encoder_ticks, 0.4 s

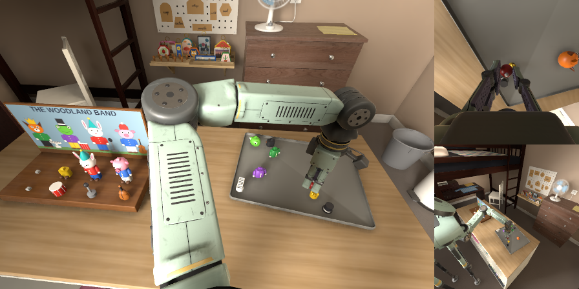R joints -25 108 90 108 74 84 40, 637 -237 872, 1 -1 -100, 85 -53 1, 23. Torso joints 615. Base. Head 5 42. Camera 239 7 1351, 74 6 -67, 9 -100 0
1758,3272,3073,3280,2887,3005,2502,23,615,0,0,2048,2104,2526

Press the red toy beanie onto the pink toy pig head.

1525,3270,3012,3403,2869,3029,2643,19,615,0,0,2048,2105,2526
